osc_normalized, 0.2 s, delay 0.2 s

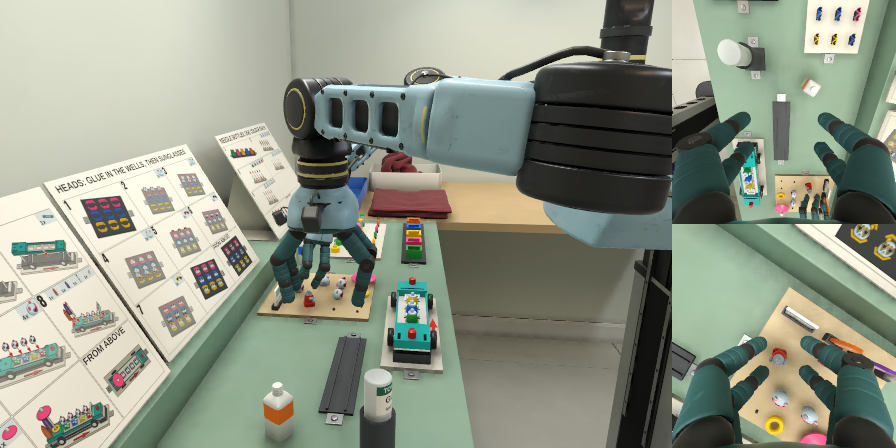R 567 -86 71, 23 16 -96, 56 -83 0, 34, tips 18 -25 131, 19 25 131, -19 25 131, -19 -25 131. L 453 259 202, 0 0 -100, 100 2 0, 69, tips 19 43 131, 19 -43 131, -19 -43 131, -19 43 131. Base. Camera 345 814 450, 16 -95 -28, -99 -16 -1

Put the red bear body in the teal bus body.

[0.003, 0.006, -0.006, 0.007, -0.030, -0.096, 0.40, 0.000, 0.000, 0.000, 0.000, 0.000, 0.000, 0.000, 0.000, 0.000, 0.000, 0.000, 0.000, 0.000, 0.000, 0.000, 0.000, 0.000, 0.000, -0.24, 0.000, 0.000, 0.000, 0.000, 0.000, 0.000, 0.000, 0.000, 0.000, 0.000, 0.000, 0.000, 0.000, 0.000, 0.000]
